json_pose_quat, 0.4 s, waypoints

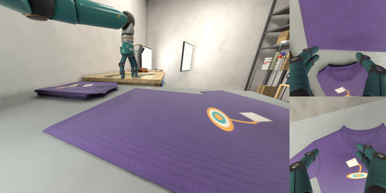R 621 -307 105, -1 0 -100, -100 1 1, 95, tips 0 -58 146, 12 55 147, -12 55 147. L 632 305 106, -1 0 -100, -100 1 1, 95, tips 0 56 146, 12 -57 147, -12 -57 147. Base. Head 22 18. Camera 182 35 153, 88 36 -31, 37 -93 0
{"right": {"position": [0.621, -0.307, 0.105], "rotation": [0.004, 0.705, -0.709, -0.005], "gripper": 0.095, "thumb": [0.000, -0.058, 0.146], "index": [0.012, 0.055, 0.147], "middle": [-0.012, 0.055, 0.147]}, "left": {"position": [0.632, 0.305, 0.106], "rotation": [0.001, 0.705, -0.710, -0.003], "gripper": 0.095, "thumb": [0.000, 0.056, 0.146], "index": [0.012, -0.057, 0.147], "middle": [-0.012, -0.057, 0.147]}, "base": [0.000, 0.000, 0.000], "head": [0.383, 0.314]}

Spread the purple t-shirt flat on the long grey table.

{"right": {"position": [0.644, -0.308, 0.059], "rotation": [0.003, 0.705, -0.709, -0.003], "gripper": 0.082, "thumb": [0.000, -0.050, 0.146], "index": [0.012, 0.047, 0.147], "middle": [-0.012, 0.047, 0.147]}, "left": {"position": [0.652, 0.304, 0.060], "rotation": [0.000, 0.705, -0.710, -0.003], "gripper": 0.080, "thumb": [0.000, 0.046, 0.145], "index": [0.012, -0.047, 0.146], "middle": [-0.012, -0.047, 0.146]}}
